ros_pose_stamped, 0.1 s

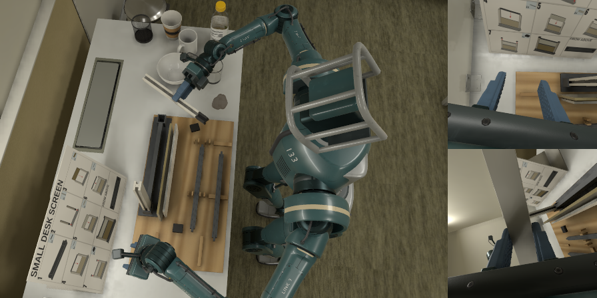R 476 -176 298, 53 79 -31, -16 -27 -95, 29. L 549 338 253, 52 -10 -85, -19 -98 1, 50. Base. Camera 317 510 1443, -1 -41 -91, -100 -8 4
right_pose: {position: {x: 0.4759, y: -0.1757, z: 0.2980}, orientation: {x: -0.776, y: 0.229, z: -0.175, w: 0.560}}
right_gripper: {position: 0.0295}
left_pose: {position: {x: 0.5493, y: 0.3384, z: 0.2533}, orientation: {x: 0.958, y: -0.091, z: 0.272, w: 0.029}}
left_gripper: {position: 0.0496}
base: {forward: 0.0000, left: 0.0000, turn_left: 0.000}

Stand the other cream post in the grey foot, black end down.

right_pose: {position: {x: 0.4880, y: -0.1932, z: 0.3020}, orientation: {x: -0.743, y: 0.179, z: -0.274, w: 0.584}}
right_gripper: {position: 0.0003}
left_pose: {position: {x: 0.5494, y: 0.3385, z: 0.2531}, orientation: {x: 0.958, y: -0.091, z: 0.272, w: 0.028}}
